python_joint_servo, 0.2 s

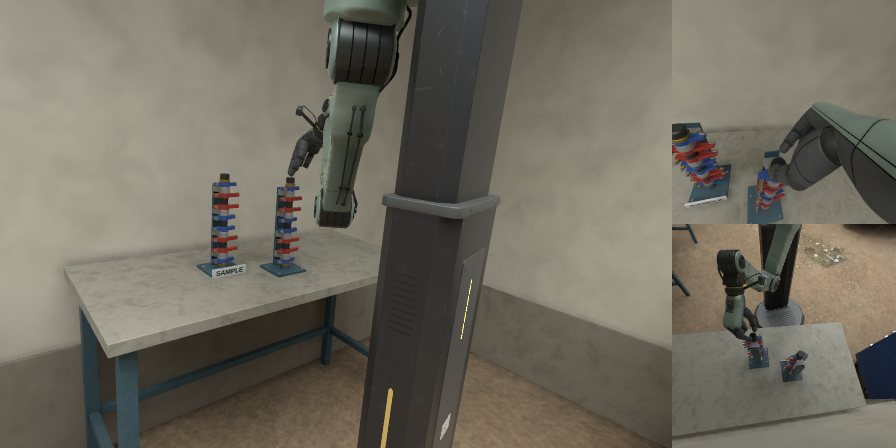R joints 50 30 118 25 -109 16, 533 -349 1097, 27 29 -92, 74 -67 0, 11, tips 20 35 149, 20 78 150, 8 52 89, -13 48 80. Torso joints 653. Base. Camera -320 626 1205, 54 -81 -21, -82 -57 9
arm.servo_j([0.876, 0.521, 2.054, 0.429, -1.899, 0.285])
arm.gripper.move(0.011)
arm.move_thumb(0.020, 0.035, 0.149)
arm.move_index(0.020, 0.078, 0.150)
arm.move_middle(0.008, 0.052, 0.089)
arm.move_ring(-0.013, 0.048, 0.080)
torso.move(0.653)
base.move(0.000, 0.000, 0.000)

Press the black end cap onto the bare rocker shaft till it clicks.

arm.servo_j([0.842, 0.530, 2.069, 0.349, -1.925, 0.245])
arm.gripper.move(0.006)
arm.move_thumb(0.020, 0.039, 0.149)
arm.move_index(0.021, 0.074, 0.150)
arm.move_middle(0.007, 0.053, 0.089)
arm.move_ring(-0.013, 0.049, 0.080)
